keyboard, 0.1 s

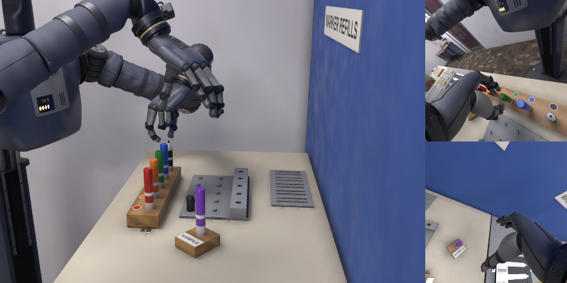R -45 193 821, 0 100 0, 92 0 -39, 96, tips 15 -12 123, 21 106 124, 4 106 125, -13 107 122, -28 104 102. L -131 339 1118, -3 100 -1, 76 3 65, 30, tips 15 -24 124, 23 -69 126, 6 -69 125, -10 -40 66, -21 -40 59. Base. Camera 517, 0 31 95, 100 1 0

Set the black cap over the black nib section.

L> d11 f10 s16
